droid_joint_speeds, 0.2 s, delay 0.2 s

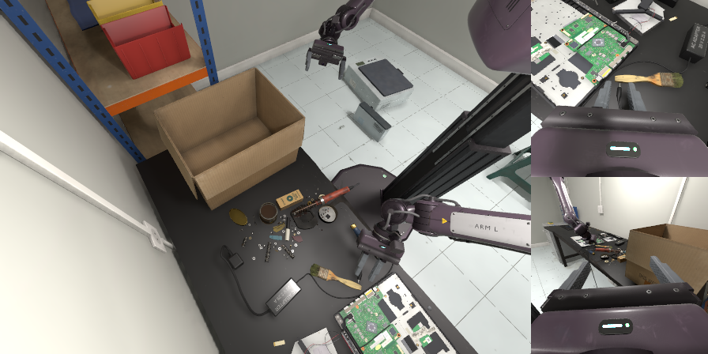R joints 52 53 -103 78 11 62 -137, 444 -112 978, 0 100 -7, 99 1 14, 110. L joints -11 63 -61 94 27 -71 -55, 237 503 790, 17 72 -67, 97 -23 0, 29. Torso joints 872. Camera 509 639 1530, 9 -47 -88, -98 -19 0

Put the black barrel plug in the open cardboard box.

[0.00, 0.00, 0.00, 0.00, 0.00, 0.00, 0.00, 0.00, 0.11, -0.06, -0.22, -0.11, 0.18, 0.04, -0.05, 0.73, 0.000]
